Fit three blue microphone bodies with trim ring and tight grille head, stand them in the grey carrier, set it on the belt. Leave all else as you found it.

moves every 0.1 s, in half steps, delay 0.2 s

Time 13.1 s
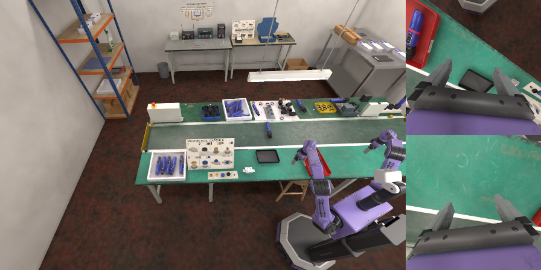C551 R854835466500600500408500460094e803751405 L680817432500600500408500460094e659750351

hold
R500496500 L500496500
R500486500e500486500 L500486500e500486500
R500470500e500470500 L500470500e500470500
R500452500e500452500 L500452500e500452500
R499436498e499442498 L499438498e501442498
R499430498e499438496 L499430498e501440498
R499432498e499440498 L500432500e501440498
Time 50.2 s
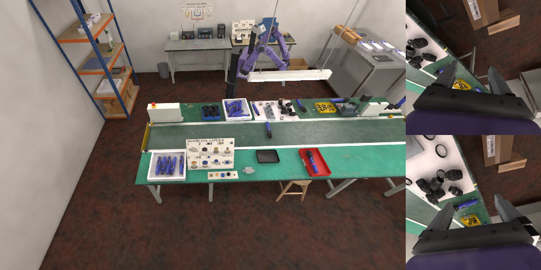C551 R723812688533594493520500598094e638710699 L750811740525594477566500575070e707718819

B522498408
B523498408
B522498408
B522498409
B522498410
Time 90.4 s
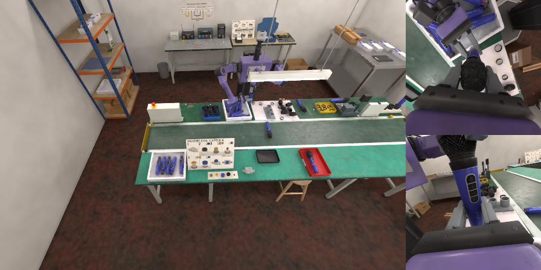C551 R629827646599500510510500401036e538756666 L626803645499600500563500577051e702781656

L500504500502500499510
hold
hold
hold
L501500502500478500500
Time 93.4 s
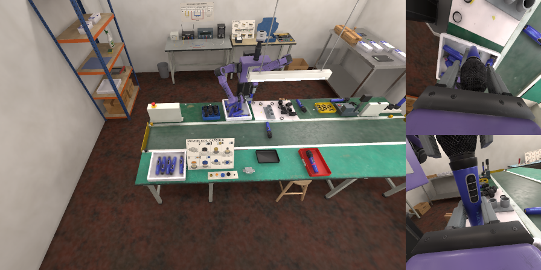C551 R629827646599500510510500401036e537756666 L625803645500600500531500405061e702729673

L500500500500356500500
L500500500500356500500e458462556
L500498500500356500500
L502498499501356502500e463476546
L502498499501356502500e474484532
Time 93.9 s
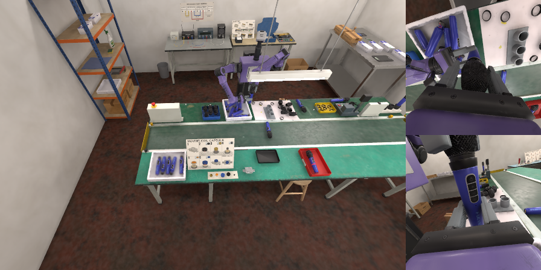C551 R629827646599500510510500401036e537756666 L625803645500600500596500473061e694720684

L502500499501356502500e490494515
L500500500500366500500e495498505
L500500500500386500500e500500500
L500500500500418500500e501500498
L500500500500452500500
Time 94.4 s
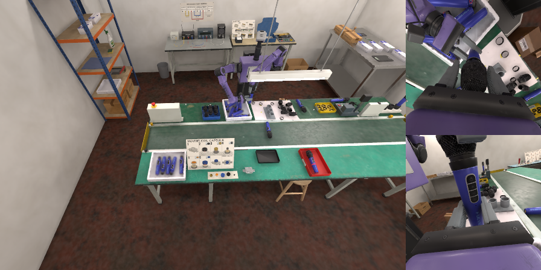C551 R629827646599500510510500401036e537756666 L625803645500600500577500564061e689717690

hold
hold
L500498500500498500460
L501498502500500500460
L500498500500500500460
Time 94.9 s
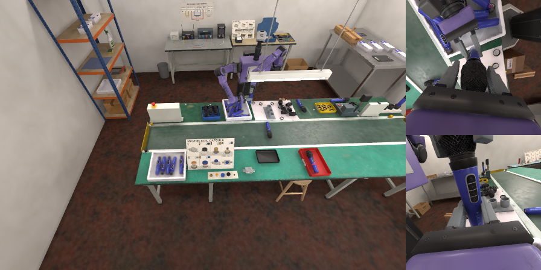C551 R629827646599500510510500401036e537756666 L625803645500600500548500588061e689717690

L500500500500500500490
L500500500500500500490
L500500500500500500490
hold
hold
hold
R500500500498500501500
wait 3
L501498502500546500500
L501498502500592500500e535520461
L501500502500632500500
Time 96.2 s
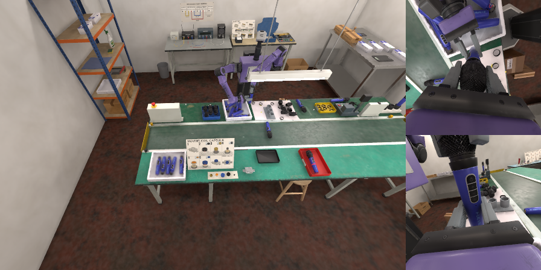C551 R629827646599500510510500401036e537756666 L625803645500600500548500588052e689717690

L502500499501646502500
L502500499502650501500e548544436
L500500500500650500500
L500498500500650500500e541554439
L500500500500650500500
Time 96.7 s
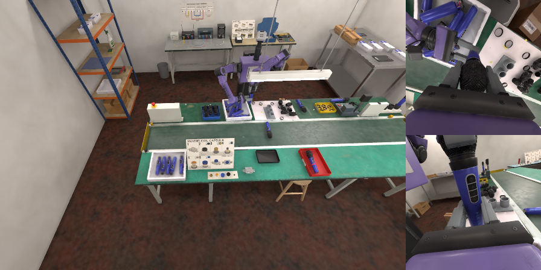C551 R629827646599500510510500401036e537756667 L625803645500600500598500520052e696722682

L500500500500650500500e534562445
L499500498501650502500
L500500500501650502500e526564453
L500498500501650502500
L500498500498652501500e520568459
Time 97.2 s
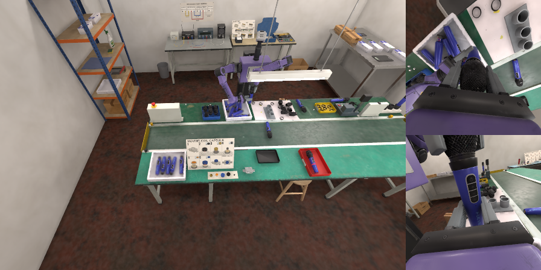C551 R629827646599500510510500401036e537756667 L625803645500600500568500427052e704733671

L500498500498652501500
L500500500498652501500e511572464
L499500498500650500500
L500500500501650502500e504572470
L498500501499650502500
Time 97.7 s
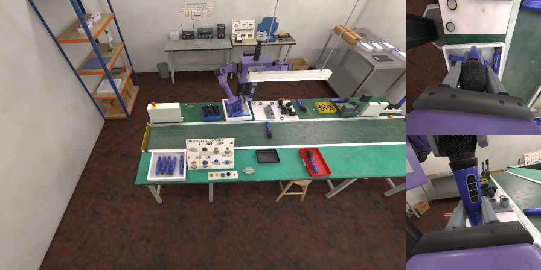C551 R629827646599500510510499401036e537756667 L625803645500600500473500404052e707745663

L498500501499650502500e499576475
L500498500499650502500
L498498501499652502500e491576482
L498498501499652502500
L498500501499652502500e488574489
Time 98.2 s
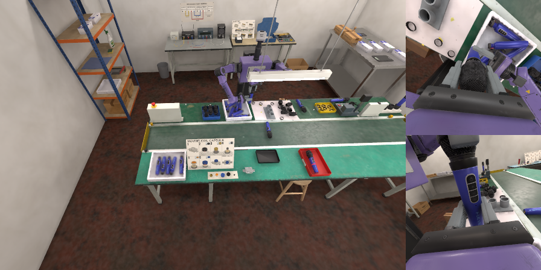C551 R629827646599500510510499401036e537756667 L625804645501600500404501472052e707759658

L498500501501650502500
L498500501501650502500
L498498501501650502500e489544497
L499498502501652502500e496528499
L499498502501650502500e500510500
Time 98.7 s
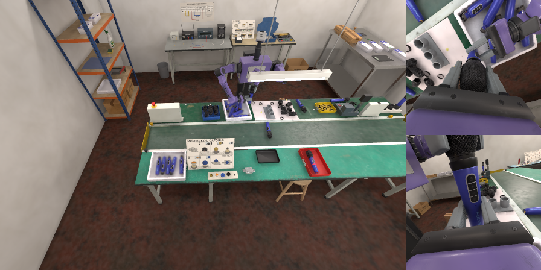C551 R629827646599500510510500401036e537756667 L625804645500600500426500568052e705772656

L501500502501644502500
L501498502501632502500
L501498502502618501500
L501500502502606499500
L500500500500590500500
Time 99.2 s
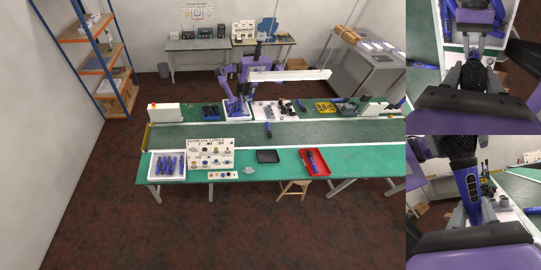C551 R629827646600500509509500400036e537756667 L625804645499600500513500599052e704777655

L500500500500578500500
R501498504500492500500 L498498501500556500500
R501498504
R501498504500492500500 L500500500
hold
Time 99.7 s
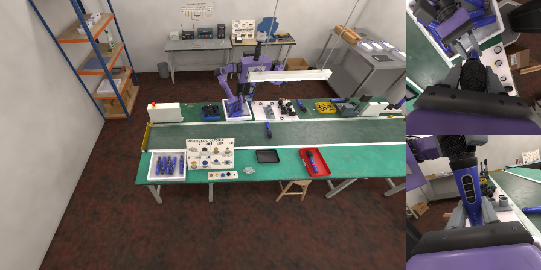C551 R629827646600500509509500400037e537756667 L625803645499600501561500579051e702782656

L501500502498504501500
R501498502
hold
hold
R501500502502500499526
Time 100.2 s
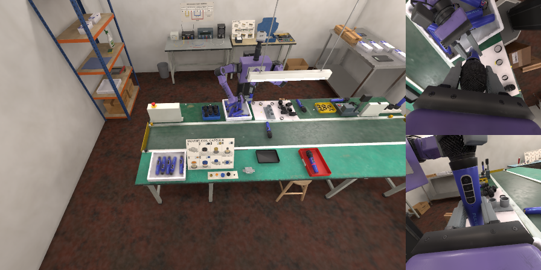C551 R629827646599501510510500401036e537756667 L625803645499600501563500578051e701783656

hold
L500500500
R500500500500498500500
R487500499
R463500496e488494510
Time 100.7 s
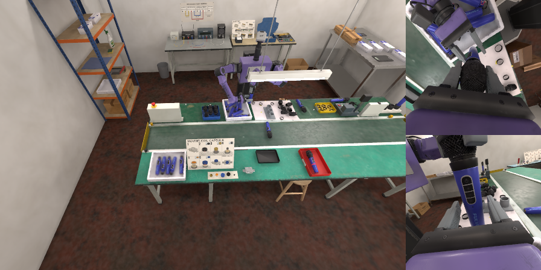C551 R629827646600500510510500400062e537756667 L625804645499600500565500576051e701783656

R434500494e477490521 L509498495500490500500
R406500491499500502500e469488532 L524498489500476500500
R385506489498494515500e477472536 L545498477500452500500
R365516486496486537500e496440537 L569496466500428500500
R350524484491478557500e522420527 L589494454500410500500
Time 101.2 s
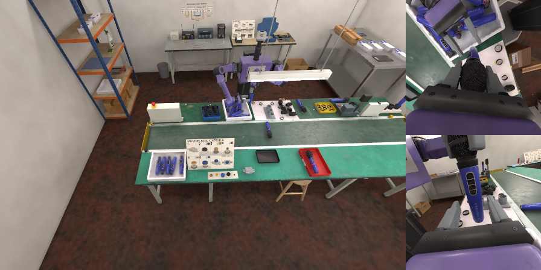C551 R619827645599501510510500401062e534755670 L627804644499600500559500581051e703783656

R337530482487474570500e542410517 L600494449502398499500
R329532482484472577500 L604496448502394499500
R324532479481470578500 L604496448502392499500
R319532479479470579500 L604498448499392498500e586470524
R318530475474470578500 L604498448500394500500
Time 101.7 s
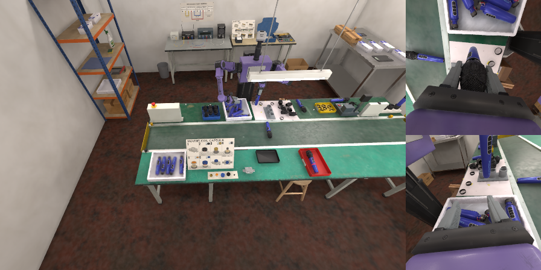C551 R589832641589539522524500403062e537742675 L644803636499600500501500600051e718778657

R318528473472470577500 L603498446500394500500
R316526473469470575500 L605500445500394500500
R315524471465470574503 L603502446499392498500e566476533
R313522470463470573500 L602506448499392498500
R316520467460470572500 L597514452500394500500
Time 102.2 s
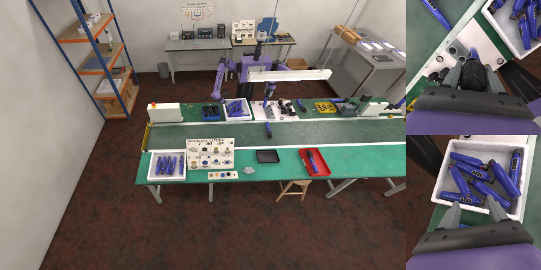C551 R554838636554580525543500410062e547733674 L664803625499600500434499575051e735772662

R322518467459472568500 L591526453500398500500
R344514469463474558500 L578532461500412500500e538502525
R377510477469480546500 L558530471500432500500e525508516
R418506484480486531500 L538520481500456500500
R456502492488492518500 L518510491
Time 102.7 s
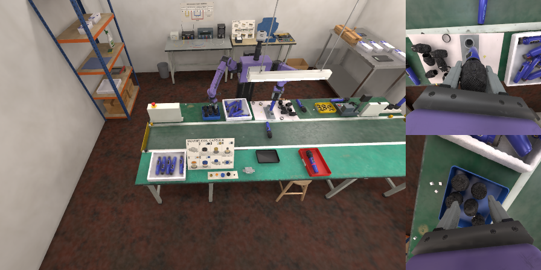C551 R520842630511599507559500419065e552730674 L682807616499600500401499517051e745769668

hold
R494500500
R498500501499500502500 L500500500
hold
R500500500
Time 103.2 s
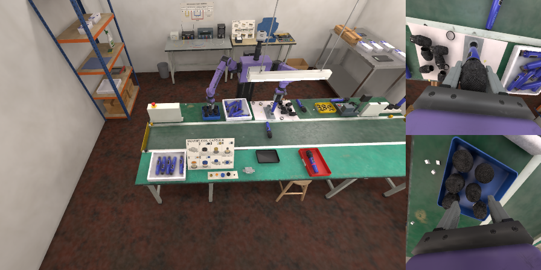C551 R512843629501600501563500422065e552729674 L686809614499600500400499502051e747770670

hold
L499504498
L499520490
L498536484
L498550484
L499556490
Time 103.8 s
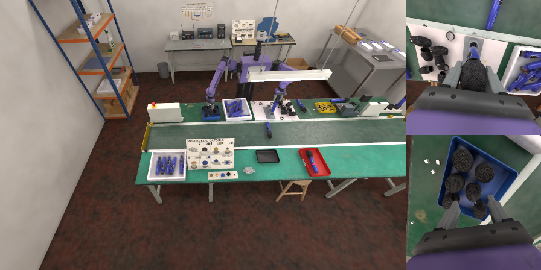C551 R512843629500600501562500422065e552729674 L686811614499600500400499503051e747771670

L501558496
L502558499
L501554502e500534500
L501548502
L500536500
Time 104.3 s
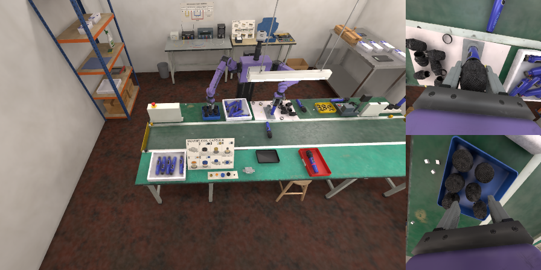C551 R512843629500600501562500422065e552729674 L685822612499600500400499503051e747776669

L500526500
hold
hold
hold
L500502500
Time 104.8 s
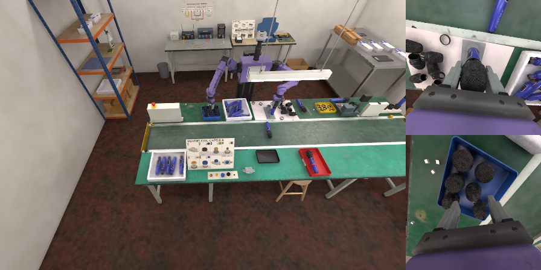C551 R512843629500600501562500422065e552729674 L686828612499600500400499503051e747781669

L500502500502500499500
hold
hold
R500520500500488500496 L500502500500498500515
R500540500500476500500
R500558500500474500500
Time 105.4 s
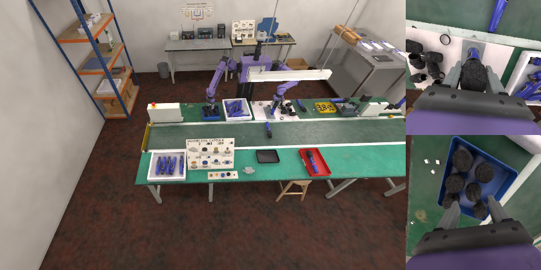C551 R512843629500600501562500422065e552729674 L685828612500600500400500503051e747781669

R500562500498482501500 L500496500
R500562500498490501500 L500472500
R500562500 L501444502
R500562500 L501412502e498454499
R500560500 L500396506502496499500e496446499
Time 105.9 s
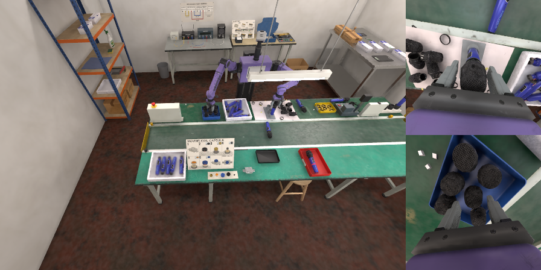C551 R512852629500600500572500430061e548735672 L685828612500600500400500502066e747780669

R500556500 L497406526502476499500
R500546500 L493430548502448499500
R501532502 L480474568500422500500
R501516502500500500460 L466510578500404500497e518468518
R501504502500500500460 L455538583500396500500e512478513
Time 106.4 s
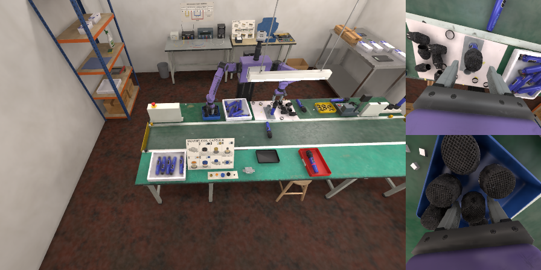C551 R512864628500600500572500431061e545742668 L685811615500600500400500492066e747770670

R500500500500500500460 L449550583502394499500e504480507
R500500500500500500490 L446554582502392501500e497478503
R500500500500500500490 L446554582502392501500e491480498
R500500500500500500490 L444554582501392502500e488482495
R500496500 L446554582500392500500e481478491
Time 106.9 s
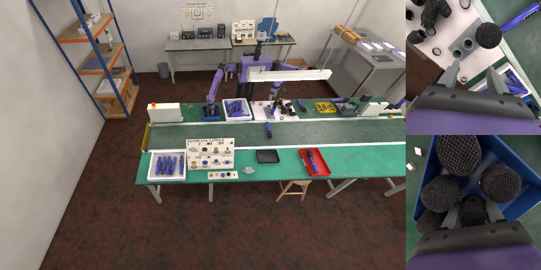C551 R512866629500600500572500431052e545744667 L677816630500600499427500432063e749764672

R500478500 L446556582501392502500e476478488
R500456500 L448556581502392501500e467476485
R500430500 L448556581502392501500e463478481
R500412500 L452556580501392502497e455476480
R500400500 L452558578500392500500e450476477
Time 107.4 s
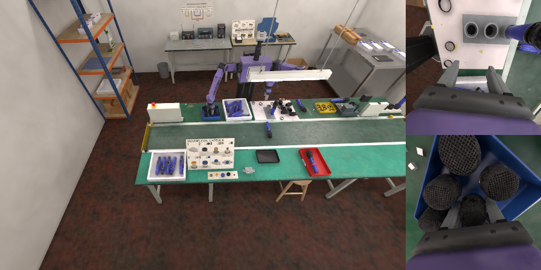C551 R512863629500600500572500431052e545742668 L666827646500600499492499400063e746760671

R501400502 L452558578501392502500e442474477
R500416500 L452560578501392502500e433478475
R500436500 L453558578501392502500e426478475
R500462500 L454556573501396502500e423482476
R500480500 L457552568501402502500e419482479
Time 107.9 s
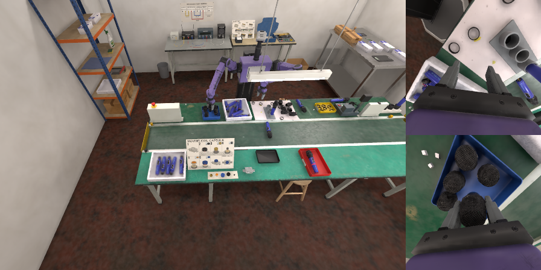C551 R512846629500600500572500431052e550731674 L656838661500600499560500420060e735755666

L464544556501420502500e431486484
L475532543500442500500e447492488
L486518525500466500500
hold
hold
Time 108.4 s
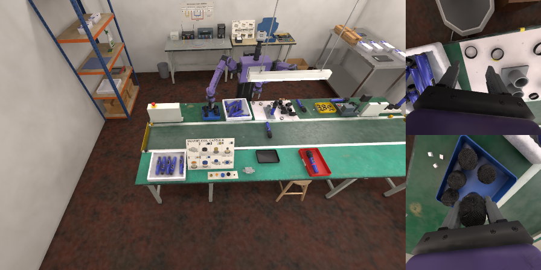C551 R512841629500600500572500431052e551728676 L648848673500600499595500470060e720752662

hold
hold
R524496497500490500500 L498524501501500502495
R555494495500480500500 L498548501502502501491
R597490489500462500500 L498574501e480548481
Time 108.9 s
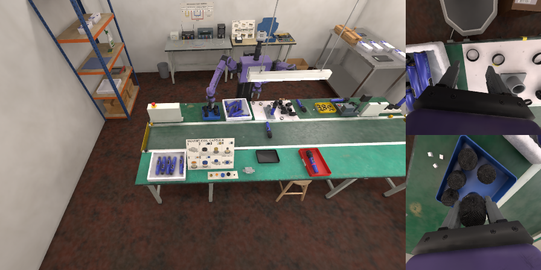C551 R512841629500600500572500431052e551728676 L648849675500600499597500477058e719752662

R629488486500450500500 L498582501e478556479
R651486484500440500500 L500582500e478558481
R662484485500436500500 L501576502e481552485
R667486486501436498500 L500566500
R667488488501434498500 L500554500
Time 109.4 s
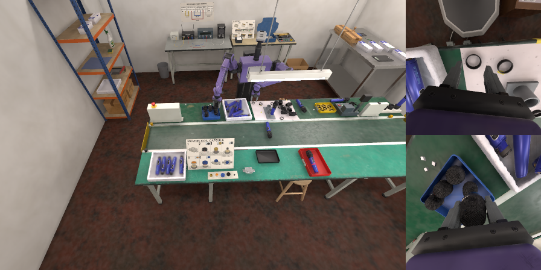C551 R533839626499600500589500454052e559723677 L647863675500600501597500476051e715760658

R667490488501434498500 L500536500
R668494490500434500500 L500520500500500500485
R668496490500432500500
R668500492500432500500
R669502494501432498500
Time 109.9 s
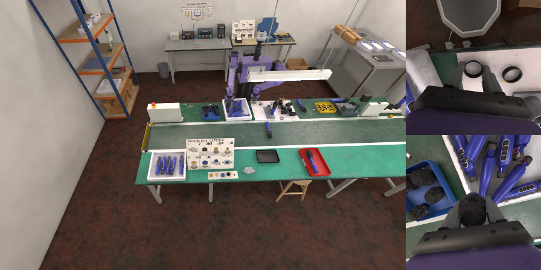C551 R565837624499600500600501496052e572719679 L647872675500600501597500476041e712767657

R669504494501432498500
R669504496501432498500
R669506496499432498500 L500496500500500500490
R669508496499432498500 L500474500
R669508496499432498500 L502446499e517464508
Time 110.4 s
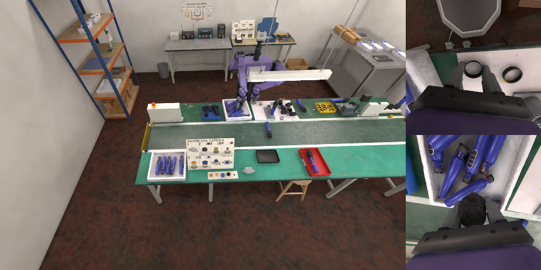C551 R598838623499600501591501541052e584719677 L647872675500600501597500476042e712767657

R669508496499432498500 L507414496e533444515
R669510496499432498500 L520394488e553434525
R665526495499430498500 L544382473500500500500e586426540
R655546496499428498500e558570455 L569376458e613428555
R632572496499432498500e542586442 L589376446e633436573
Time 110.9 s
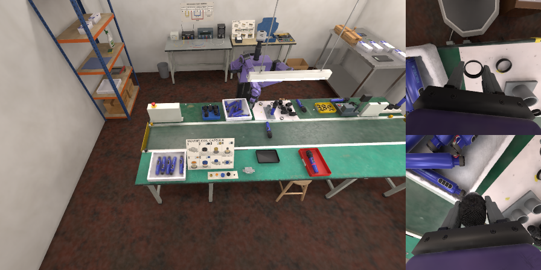C551 R630839622499600500563501578052e597724673 L648859674500600500597501476041e716759659

R605588495499440498500e528594438 L599376439e636448584
R569588495499458498500e516588446 L602376436e629460594
R540578495499474498500e506574457 L604376433e617472598
R520566496e503558468 L604376435e603480598
R508560498e499550473 L604376435e586488592
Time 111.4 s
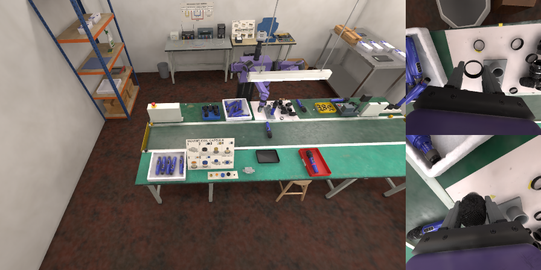C551 R653853622499600501527500596052e606740663 L666835663499600500597501476041e740748672

R502556499e495544476 L603378438e570492584
R499550498e497538482 L597386439e554494572
R499534498e499526488 L579406450e536496554
L558430463
L535458478
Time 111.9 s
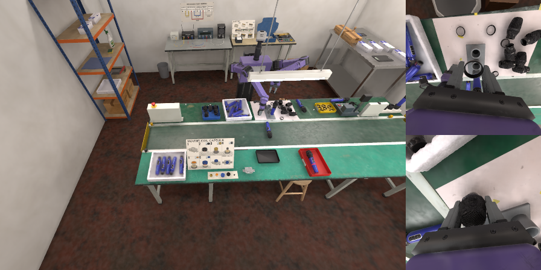C551 R655865622500600500524500597052e606750657 L685811651499600500597501476041e758745690

hold
hold
L502498499
R500500500
hold
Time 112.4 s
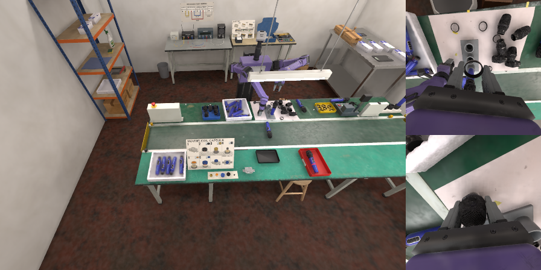C551 R655866622500600500524500597052e607752657 L691804647500600500597500476041e760745695

R500500500500500500511
hold
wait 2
R500486500
R500462500
R496432501
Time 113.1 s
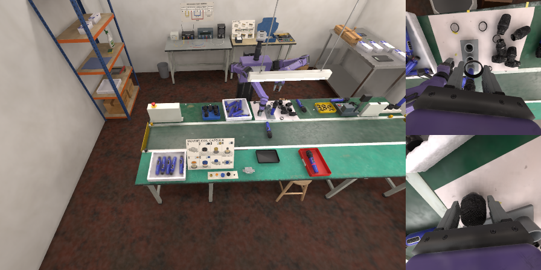C551 R655866621500600500524500597063e607752657 L691804647500600500597500476041e760744695

R490408503
R477404508501514498500
R464418512504538493500
R445442518507564490503
R429462520508584485500
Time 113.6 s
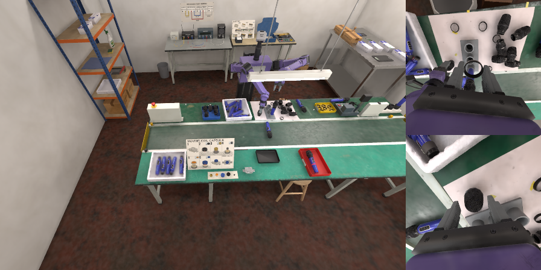C551 R653852622500600500527500596063e603744659 L691804647500600501597501476041e760745695

R417476522510594483500
R411482523507600481500
R407486522505600480504
R407488522500600479500
R406488520498600480500
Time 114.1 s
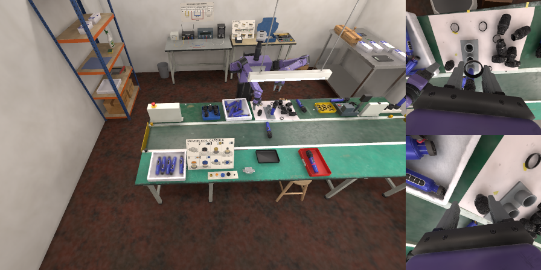C551 R639845626512599501574490566067e592731665 L691804647500600501597501476041e760745695

R406488520496600480500
R403486517495602481503
R401486518491602482500
R401486516487602485500
R399488516486600487500
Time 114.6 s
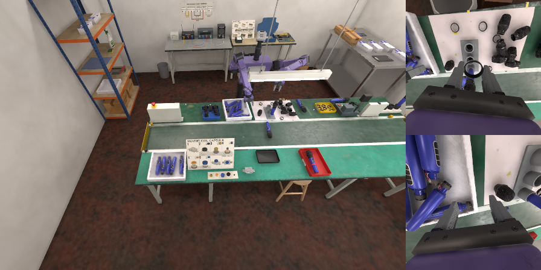C551 R620843629522597487597478505070e581721674 L691804647500600501597501476041e760745695

R399488516485598490500
R402490515483594492500
R415490514484580494500
R434492510487562498500
R457496508491540498500
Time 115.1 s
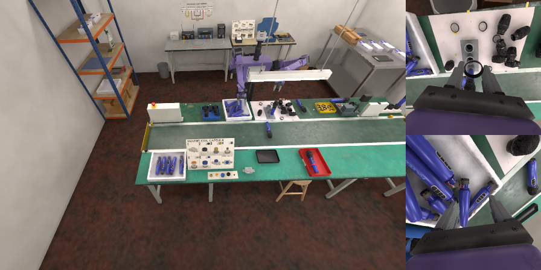C551 R601841632515592465578467447070e579714684 L691804647500600501597500476041e760745695

R476498505
hold
hold
hold
hold
